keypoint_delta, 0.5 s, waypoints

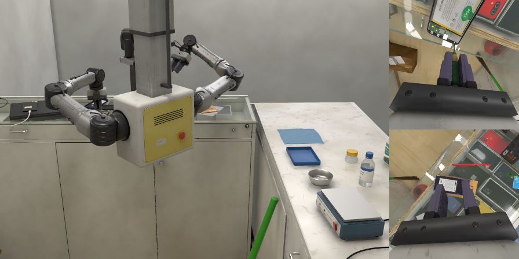R -113 624 2488, -51 71 -49, -74 -8 67, 28. L -504 785 2323, 0 100 0, 99 0 15, 11. Base. Camera 866, 0 36 93, 100 1 0

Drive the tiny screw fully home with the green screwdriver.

R500500500 L500505500481500479520500521 B500500500
